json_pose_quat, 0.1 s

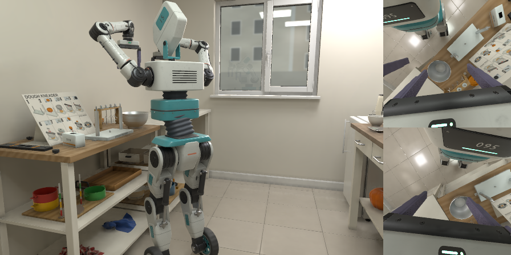R 297 -70 1217, 0 0 -100, 0 100 0, 128. L 337 157 1279, 0 0 -100, 0 100 0, 128. Base. Camera -1440 945 1189, 80 -58 -16, -59 -81 0
{"right": {"position": [0.297, -0.070, 1.217], "rotation": [0.000, 0.000, 1.000, 0.001], "gripper": 0.128}, "left": {"position": [0.337, 0.157, 1.279], "rotation": [0.001, 0.000, -1.000, -0.001], "gripper": 0.128}, "base": [0.000, 0.000, 0.000]}

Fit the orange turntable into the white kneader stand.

{"right": {"rotation": [0.000, 0.000, 1.000, 0.000]}, "left": {"position": [0.338, 0.157, 1.279], "rotation": [0.000, 0.000, -1.000, 0.000]}, "base": [0.006, 0.000, -0.119]}
